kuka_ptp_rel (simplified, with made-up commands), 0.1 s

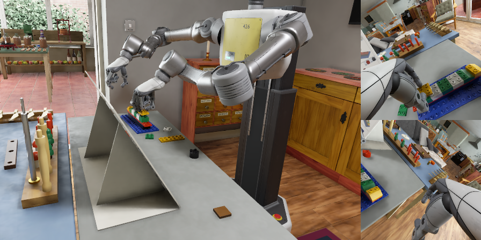R joints 23 82 -39 131 45 -56 52, 549 -380 113, 0 0 -100, 98 20 0, 27, tips 15 21 122, 17 80 124, 7 47 80, -11 43 71. L joints 63 26 -81 118 26 -89 104, 541 -98 78, -1 -14 -99, -100 6 0, 8, tips 17 -35 123, 18 -68 125, 7 -49 68, -11 -47 60. Torso joints 668. Base. Camera 985 863 414, -52 -79 -33, -85 53 5

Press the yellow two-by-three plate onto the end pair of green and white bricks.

R: GRIP(27.2)
L: GRIP(0.0)
L: SET_thumb({thumb_x -1.0, thumb_y 1.0, thumb_z 0.1})
L: SET_index({index_x -1.0, index_y -1.9, index_z 0.2})
